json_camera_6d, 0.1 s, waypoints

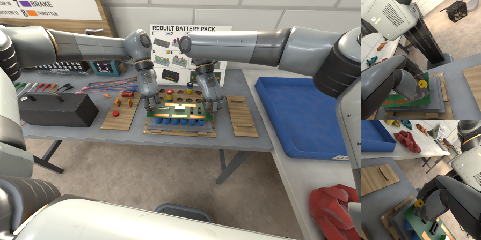R 121 -50 535, 0 62 78, 32 74 -59, 20, tips 17 29 123, 25 65 125, 6 65 125, -13 40 66. L -125 -59 542, 1 63 78, -31 -74 60, 20, tips 17 -27 124, 25 -63 125, 6 -64 125, -13 -40 67. Base. Head 9 52. Camera 496, 0 -62 -78
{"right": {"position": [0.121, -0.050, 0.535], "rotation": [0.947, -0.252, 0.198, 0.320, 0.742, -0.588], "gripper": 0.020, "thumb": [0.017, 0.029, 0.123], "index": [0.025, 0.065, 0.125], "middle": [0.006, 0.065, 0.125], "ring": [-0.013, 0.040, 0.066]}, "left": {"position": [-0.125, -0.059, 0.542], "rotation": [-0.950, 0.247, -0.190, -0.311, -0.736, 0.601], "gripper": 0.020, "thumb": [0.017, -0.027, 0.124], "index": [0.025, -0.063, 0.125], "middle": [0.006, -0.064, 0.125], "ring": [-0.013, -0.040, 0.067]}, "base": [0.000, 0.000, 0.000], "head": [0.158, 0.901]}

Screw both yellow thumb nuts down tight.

{"right": {"position": [0.121, -0.050, 0.534], "rotation": [0.997, -0.058, 0.049, 0.076, 0.780, -0.621], "gripper": 0.003, "thumb": [0.018, 0.041, 0.120], "index": [0.024, 0.057, 0.122], "middle": [0.006, 0.057, 0.122], "ring": [-0.013, 0.040, 0.063]}, "left": {"position": [-0.125, -0.060, 0.543], "rotation": [-0.998, 0.055, -0.039, -0.067, -0.779, 0.624], "gripper": 0.005, "thumb": [0.017, -0.032, 0.123], "index": [0.025, -0.061, 0.124], "middle": [0.006, -0.060, 0.124], "ring": [-0.013, -0.040, 0.066]}, "base": [0.000, 0.000, 0.000], "head": [0.148, 0.898]}
